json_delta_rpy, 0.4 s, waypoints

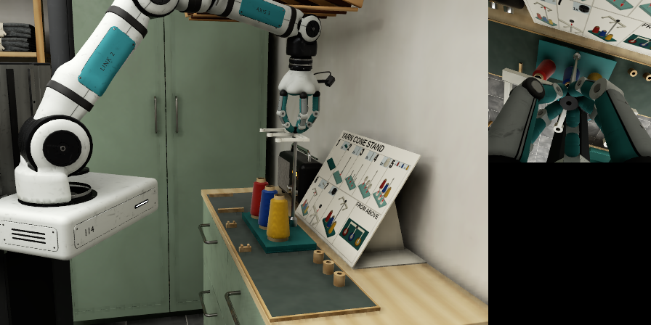R 423 497 301, -5 9 -99, -15 -99 -8, 20, tips 0 -19 146, 15 -10 146, 15 10 146, -7 17 145, -19 -1 146. Base. Camera 691 -740 463, -31 93 -20, 95 32 1

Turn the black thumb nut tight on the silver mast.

{"arm": {"position": {"x": -0.3, "y": 0.2, "z": 2.8}, "rotation": {"roll": 0.0, "pitch": 0.2, "yaw": -0.5}, "grip": 0.15, "thumb": {"thumb_x": 0.0, "thumb_y": -1.6, "thumb_z": -0.8}, "index": {"index_x": 2.1, "index_y": -1.2, "index_z": -0.5}, "middle": {"middle_x": 0.9, "middle_y": 2.4, "middle_z": -0.6}, "ring": {"ring_x": -0.9, "ring_y": 1.0, "ring_z": -0.7}, "little": {"little_x": -1.7, "little_y": -1.6, "little_z": -1.0}}, "base": {"forward": -0.2, "left": 0.2, "turn_left": 0.0}}
